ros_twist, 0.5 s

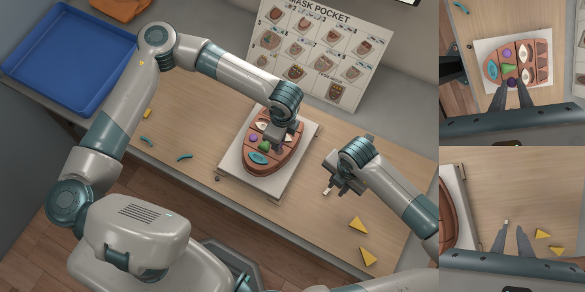R 507 -248 84, 0 0 -100, -25 -97 0, 25. L 529 -39 145, 0 1 -100, 100 0 0, 26. Base. Camera 66 -211 1264, 30 26 -92, 51 -86 -8

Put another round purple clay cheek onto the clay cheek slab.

right_twist: {linear: {x: 0.000, y: 0.000, z: 0.000}, angular: {x: 0.00, y: 0.00, z: 0.00}}
right_gripper: {position: 0.025}
left_twist: {linear: {x: 0.000, y: -0.004, z: -0.013}, angular: {x: 0.00, y: 0.00, z: 0.00}}
left_gripper: {position: 0.020}
cmd_vel: {linear: {x: 0.000, y: 0.000}, angular: {z: 0.000}}
